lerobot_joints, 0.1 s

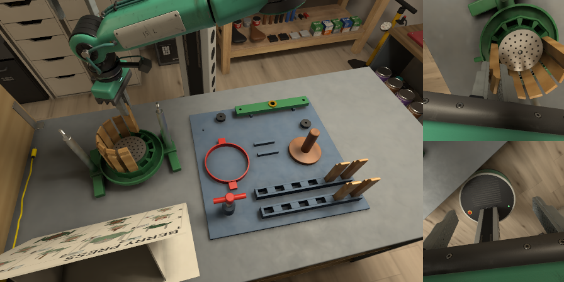R joints 93 42 -80 132 -80 97 -89, 402 -136 330, 0 0 -100, 0 -100 0, 110. L joints 96 24 -108 98 95 -74 -10, 571 59 194, -2 0 -100, 99 14 -2, 13. Torso joints 760. Base. Camera 922 426 684, -53 -18 -83, -30 95 -2
{"right_j1.pos": 93.1, "right_j2.pos": 41.9, "right_j3.pos": -80.3, "right_j4.pos": 131.6, "right_j5.pos": -80.5, "right_j6.pos": 97.3, "right_j7.pos": -89.4, "right_grip.pos": 100, "left_j1.pos": 96.4, "left_j2.pos": 23.6, "left_j3.pos": -108.0, "left_j4.pos": 97.5, "left_j5.pos": 94.7, "left_j6.pos": -74.2, "left_j7.pos": -9.7, "left_grip.pos": 12, "t1.pos": 759.9, "forward.pos": 0.0, "left.pos": 0.0, "turn_left.pos": 0.0}

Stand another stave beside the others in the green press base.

{"right_j1.pos": 93.1, "right_j2.pos": 41.9, "right_j3.pos": -80.3, "right_j4.pos": 131.6, "right_j5.pos": -80.5, "right_j6.pos": 97.3, "right_j7.pos": -89.4, "right_grip.pos": 100, "left_j1.pos": 94.4, "left_j2.pos": 23.2, "left_j3.pos": -109.0, "left_j4.pos": 96.9, "left_j5.pos": 92.7, "left_j6.pos": -72.5, "left_j7.pos": -9.5, "left_grip.pos": 6, "t1.pos": 759.9, "forward.pos": 0.1, "left.pos": -0.1, "turn_left.pos": 0.0}
